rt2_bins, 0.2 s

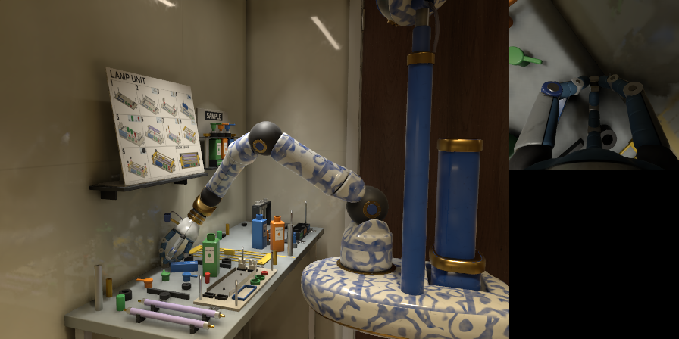R 682 42 28, 46 38 -80, 47 -87 -14, 18, tips 0 -17 147, 14 8 147, -15 9 147. Base. Camera -36 1140 430, 35 -93 -8, -94 -35 0

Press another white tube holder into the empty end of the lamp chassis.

0 128 128 128 128 128 128 255 128 132 128 125 127 128 130 126 128 128 128 128
